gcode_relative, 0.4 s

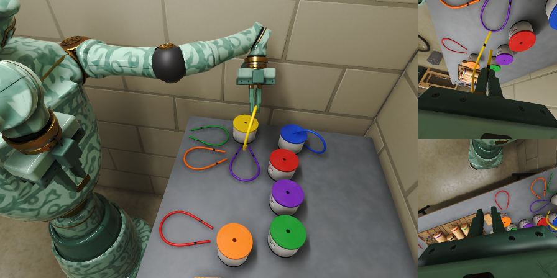R 344 -115 398, 0 9 -100, -10 99 9, 18. L 575 356 270, 22 -55 -80, 92 38 -1, 6. Camera 677 -288 805, -25 64 -73, 93 37 0

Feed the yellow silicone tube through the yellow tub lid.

T2 G91 G1 X0.0 Y42.3 Z-8.5 A2.8 B5.7 C31.1 S0.0
